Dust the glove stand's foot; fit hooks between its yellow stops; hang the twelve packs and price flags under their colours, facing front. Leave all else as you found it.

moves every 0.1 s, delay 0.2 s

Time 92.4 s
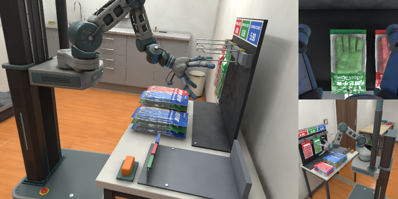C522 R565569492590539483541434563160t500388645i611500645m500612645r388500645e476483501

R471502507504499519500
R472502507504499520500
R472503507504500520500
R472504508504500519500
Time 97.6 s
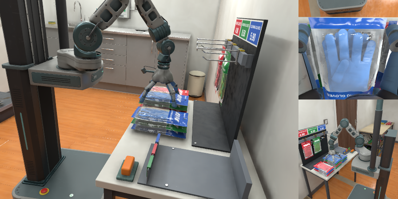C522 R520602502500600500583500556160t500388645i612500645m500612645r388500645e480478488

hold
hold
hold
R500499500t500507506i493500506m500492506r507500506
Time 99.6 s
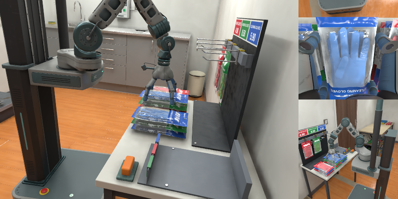C522 R520596501502600499583499556160t500408656i590500657m500591656r409500657e475475487

R501476488496500485500
R502477483496500483500
R503478480496500481500t500506502
R504480477496500481500r512499503
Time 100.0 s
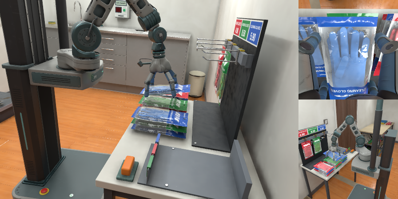C522 R521586497523597495581483556160t500409656i589500657m500590656r410500657e462468484

R504482476495500481500r512499503e472495489
R505485474495500481500i491499502r512499503e476500489
R504487474496500481500i491499502r511499503e480502492
R504490473496500482500i491499502r511499503e485506494
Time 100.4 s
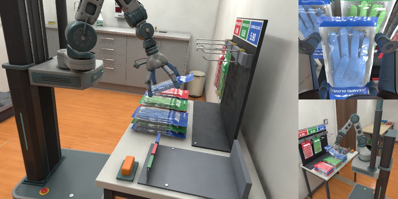C522 R524578486549586490573465558160t500409656i589500657m500590656r410500657e450466479

R505491473495500482500i492499502r511499503e486508496
R505492472495500481500t500506502i492499502r511499503e490510498
R506492472496500481500i492499502r511499503e496514499
R506493472496500481500i492499502r511499503e504516501
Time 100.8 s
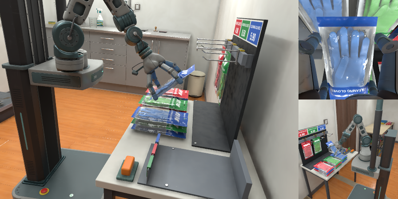C522 R527574475571569486562450560160t500409656i589500657m500590656r410500657e444469477

R505494472496500481500i492499503r511499503e509517501
R505495474496500482500i492499503r511499503
R505495477497500484500i492499503r511499503
R504496482497500488500i492499502r511499503
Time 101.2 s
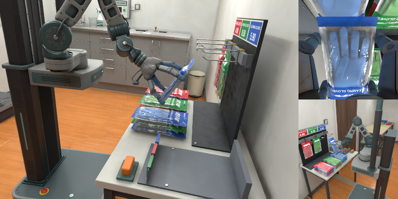C522 R530571463586547483547438563160t500409656i589500657m500590656r410500657e447475477

R503496486497500491500i492499502r511499503
R501498492498500494500t500506502i492499502r511499503
Ri492499502r511499503
Ri492499502r511499503
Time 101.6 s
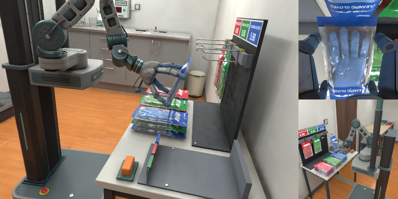C522 R532569458592534482537434565160t500409656i589500657m500590656r410500657e450482477

Ri492499502r511499503
Ri492499502r511499503
R505496498501501501500i492499502m499490503r511499503
R512490496502501501500i492499502r511499503
R517488496502500501500i492499502r511499503
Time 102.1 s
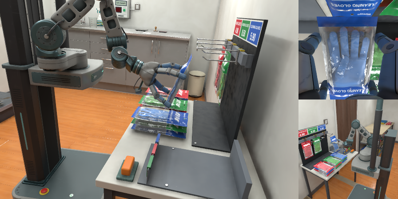C522 R532569457592534482537434565160t500409656i589500657m500590656r410500657e450481476

R517492496i492499502r511498503
R516496497t500507502i492498502m499490503r511498503
R515499497i492498502m499490503r511498503
R513501497i492498502m499490503r511498503
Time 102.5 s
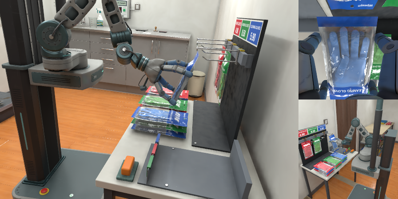C522 R538565456592535482538433564160t500409656i589500657m500590656r411500657e453478473

R512503497i492498503m499490503r511498503
R512505497i492498503m499490503r511498503
R514507497499500498500i492498503m499490503r510498503
R519507496499500495500i492498502m499490503r510498503
